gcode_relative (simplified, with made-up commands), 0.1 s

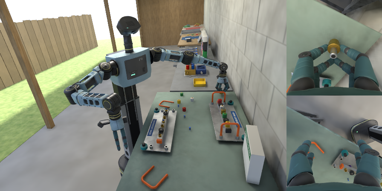R 459 -415 1020, 0 1 -100, -91 42 0, 112, tips 18 -65 131, 19 65 131, -19 65 131, -19 -65 131. L 446 645 883, 9 -6 -99, 55 84 0, 23, tips 19 18 130, 19 -20 131, -19 -5 125, -19 6 125. Base. Camera 1156 -749 1607, -73 54 -43, 64 76 -12

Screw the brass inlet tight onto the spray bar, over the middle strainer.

T2 G91 G1 X-0.5 Y-0.3 Z10.6 A0.0 B0.0 C0.0 S8.2
